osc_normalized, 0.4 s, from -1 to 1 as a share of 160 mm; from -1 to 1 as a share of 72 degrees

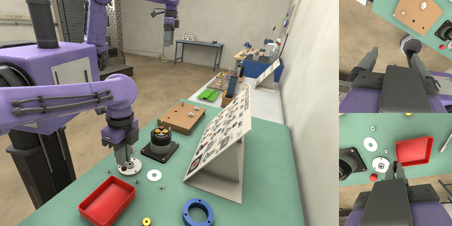R 385 -191 123, 0 1 -100, -29 -96 -1, 10. L 392 436 385, 0 0 -100, 0 -100 0, 94. Base. Camera 562 -557 488, -12 88 -46, 98 17 7

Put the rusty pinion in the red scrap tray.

[-0.115, -0.368, -0.109, -0.001, 0.000, -0.063, 1.00, 0.000, 0.000, 0.000, 0.000, 0.000, 0.000, -1.00, 0.000, 0.000, 0.000]
